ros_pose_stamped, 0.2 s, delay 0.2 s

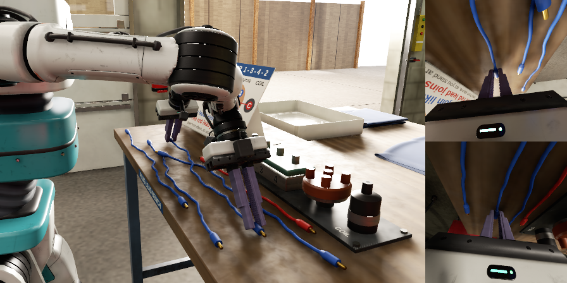R 464 -265 22, 8 -56 -83, 99 13 0, 14. L 423 375 22, -6 56 -83, -99 -11 0, 14. Base. Camera 190 -866 380, 28 92 -28, 96 -30 0
right_pose: {position: {x: 0.4636, y: -0.2652, z: 0.0218}, orientation: {x: 0.629, y: 0.719, z: -0.193, w: 0.222}}
right_gripper: {position: 0.0136}
left_pose: {position: {x: 0.4230, y: 0.3746, z: 0.0216}, orientation: {x: -0.712, y: 0.637, z: 0.219, w: 0.197}}
left_gripper: {position: 0.0136}
base: {forward: 0.0000, left: 0.0000, turn_left: 0.000}

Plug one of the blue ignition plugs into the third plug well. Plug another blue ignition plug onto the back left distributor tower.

right_pose: {position: {x: 0.4761, y: -0.2702, z: 0.0895}, orientation: {x: 0.683, y: 0.701, z: -0.140, w: 0.150}}
right_gripper: {position: 0.0000}
left_pose: {position: {x: 0.4325, y: 0.3616, z: 0.0894}, orientation: {x: -0.761, y: 0.616, z: 0.155, w: 0.133}}
left_gripper: {position: 0.0000}
